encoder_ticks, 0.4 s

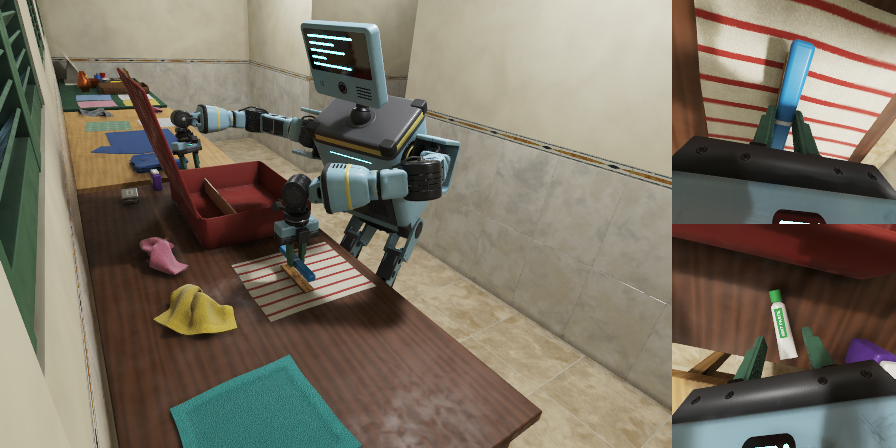R joints 137 98 -102 78 -85 98 66, 333 -687 70, -1 16 -99, 100 8 0, 50. L joints 133 23 -107 88 -78 78 131, 552 103 64, 0 -1 -100, -94 35 0, 23. Torso joints 355. Base. Camera 1250 728 654, -73 -52 -45, -60 79 6
3608,3162,891,2931,1082,3161,2800,50,3563,2312,830,3050,1166,2941,3543,23,355,0,0,2048

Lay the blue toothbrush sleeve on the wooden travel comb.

3566,3181,855,2973,1091,3075,2824,50,3532,2308,820,3051,1142,2910,3551,19,355,0,0,2048
